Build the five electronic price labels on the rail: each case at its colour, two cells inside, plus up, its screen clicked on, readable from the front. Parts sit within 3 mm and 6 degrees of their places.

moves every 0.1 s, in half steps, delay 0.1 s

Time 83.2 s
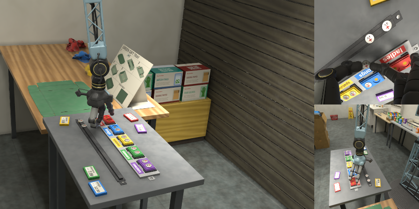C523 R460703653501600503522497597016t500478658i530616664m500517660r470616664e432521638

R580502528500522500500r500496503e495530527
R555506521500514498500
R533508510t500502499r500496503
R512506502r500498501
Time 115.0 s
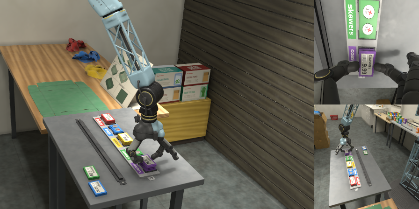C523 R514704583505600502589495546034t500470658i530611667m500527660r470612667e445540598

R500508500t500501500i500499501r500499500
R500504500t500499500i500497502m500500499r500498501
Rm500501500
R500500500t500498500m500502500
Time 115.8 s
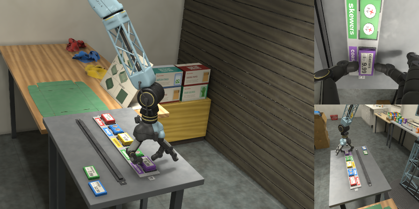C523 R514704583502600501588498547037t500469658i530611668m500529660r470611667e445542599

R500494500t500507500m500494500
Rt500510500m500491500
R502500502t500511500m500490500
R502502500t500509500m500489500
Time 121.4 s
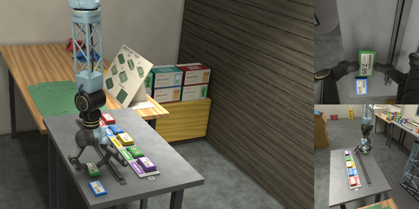C523 R464707568505600502590494543034t500470658i530614665m500528660r470618663e440524568

R559478562i500498501r500496503
R568492570500498502500
R568498572e509518600
R568500570500498500500e506522595
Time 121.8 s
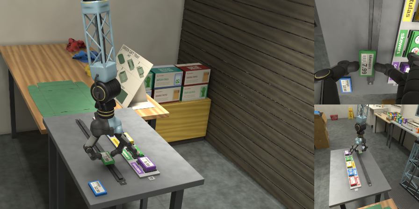C523 R475701579505600502590495544034t500470658i530611667m500528660r470613666e441520584

R568500572
R570500572500498498500
R568500570
R561500563500498498500
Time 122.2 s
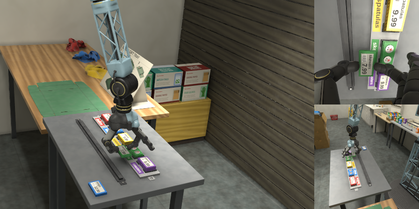C523 R491701597504600502589495545034t500470658i530611667m500528660r470612667e442525603

R549504552
R532508535500498500500
R519510520
R509506508
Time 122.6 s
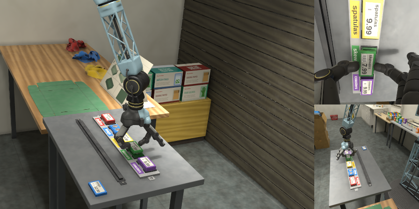C523 R501702606504600502589495546034t500470658i530611667m500528660r470612667e442532614

hold
R500498498500500498500
hold
hold
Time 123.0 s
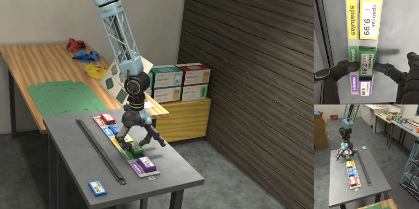C523 R501703607505600502588495546034t500470658i530611667m500528660r470612667e442533614

R500506500
R500512500
R500514500i500502499m500498500r500500499
R500510500m500499500
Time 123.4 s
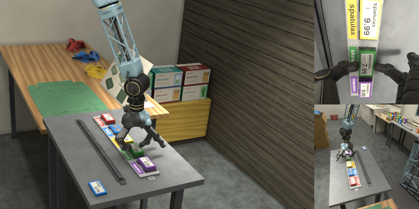C523 R502704607505600502588495546034t500470658i530611667m500528660r470612667e442534614

R500508500t500501500i500499500r500501500
R500506500t500499500i500498501m500500499r500501500
R498504500m500501500
R498500500t500498500m500502500r500499501
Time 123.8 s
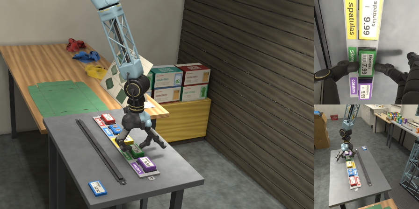C523 R502705607505600502588494546034t500470657i530611667m500528659r470613667e442535614

R500492502497500504500r500501499
R502486502497500507500i500501500r500502498
R502486502497500507500i500507495r500508494
R500492500t500502500i500513490m500499500r500516487
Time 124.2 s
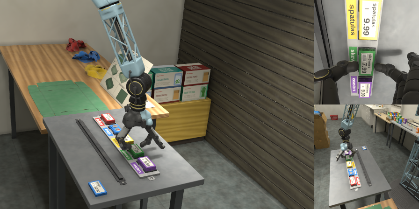C523 R502703607502600501589498546037t500469657i530612667m500529660r470608670e442535616

R500496500t500506501i500512491m500495501
R500496500t500509501m500492501
R502498502t500511500m500489500
R502502500t500509500m500489500
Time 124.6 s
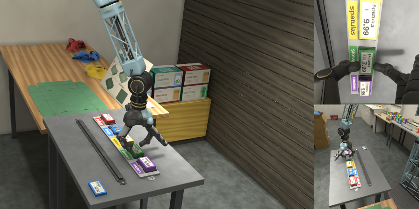C523 R502702607501600500589499546026t500475658i530625657m500524661r470620661e441535618

R500506500t500508500m500494500
R500508500t500502500m500495500
R500508500t500497499i500499501m500498499r500503497
R500510500t500498499i500499500r500504496
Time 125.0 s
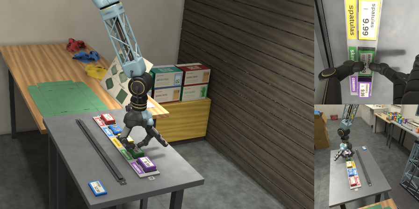C523 R502704607501600500589499546010t500482658i530625657m500515660r470620661e442536618

R498516500t500503500i500500499m500499500
R496524499t500501500i500499500m500499500r500504496
R496534499i500498502r500503498
R496542499t500499501i500499502r500502498
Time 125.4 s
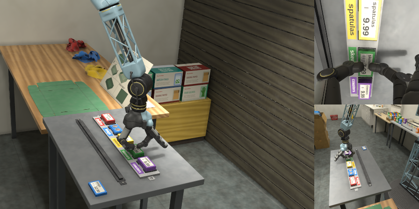C523 R502705607501600500589499546009t500482656i530623657m500514658r470620662e442538618

R496540499i500498502
Ri500496504r500499500
Rr500497502
hold
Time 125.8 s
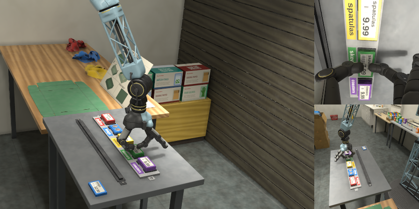C523 R502706607501600500589499546010t500481654i530621661m500514656r470620661e442539618

R494536499i500499500
R496524499t500498504i500501499m500502504r500501500
R498510500t500493504i500504496m500508504r500504497
R500498500t500490504i500506495m500512503r500505496
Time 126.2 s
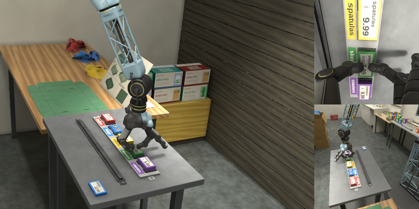C523 R502706607501600500589499546010t500481654i530619662m500514657r470619661e442538618

R500488500t500489504m500514504r500503497
R500480500t500490503m500512503r500505496
R499476496t500495501m500505501e496476501
R489484473t500499500m500501500r500502498e501480484
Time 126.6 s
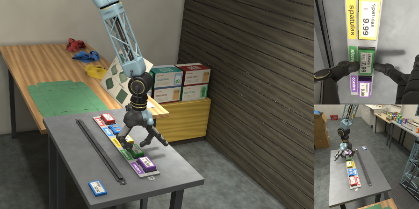C523 R502702607501600500589499546034t500470658i530625657m500528660r470623658e442536617

R475496448500500498500t500501500m500499500e504476460
R464500424t500498500m500502500e508476438
R458498410502498498500t500497500e507472424
R457500408e504474413
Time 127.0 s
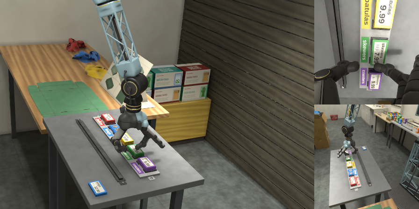C523 R496701595502600501588498547036t500469658i530625657m500529660r470624657e442530610

R457500408
R457500408500500500500
R457500408500500498500
R457500408
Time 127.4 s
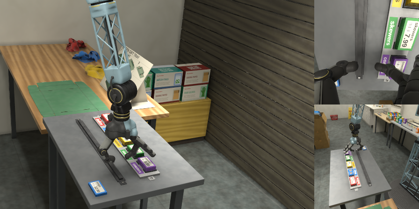C523 R487701575503600501588497548040t500467658i530625657m500530661r470624657e443526591

R455500406
R455500408502498500500
R458502410
R462510421500500498500
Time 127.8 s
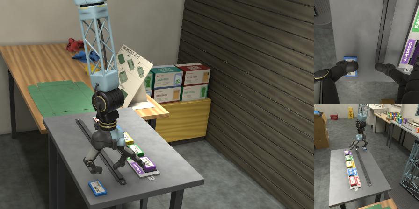C523 R477701555504600502587496548040t500467658i530625657m500530661r470624657e441523570

R469520437500500498500
R481524462
R491522482
R499514496
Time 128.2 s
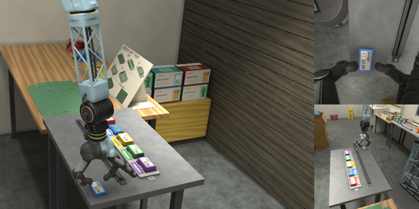C523 R472705543505600503587495548040t500467658i530625657m500530661r470624657e438525555

hold
hold
hold
R498508502
R497516504
